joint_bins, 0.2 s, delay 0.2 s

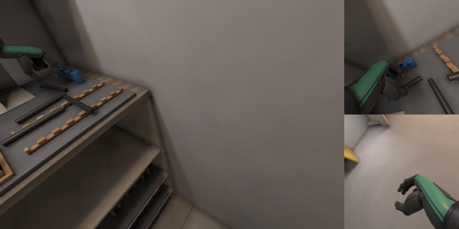R joints 167 30 -48 73 -93 98 -149, 359 -101 574, 56 31 -77, 67 37 64, 27, tips 15 26 124, 24 68 125, 6 68 125, -10 40 67, -21 39 59. L joints 97 90 -56 70 99 -73 -23, 525 632 61, 6 -1 -100, -100 5 -6, 27, tips 15 -25 124, 23 -67 125, 7 -68 125, -10 -40 66, -22 -39 60. Torso joints 96. Base. Head 22 23. Camera 236 35 264, 67 35 -65, 36 -93 -13

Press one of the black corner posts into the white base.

128 128 128 128 128 128 128 70 128 128 128 128 128 128 128 128 128 128 128 128 128 128 128 123 131 124 130 133 136 126 72 128 128 128 128 128 128 128 128 128 128 128 128 128 128 128 128 128 128 128 128 128
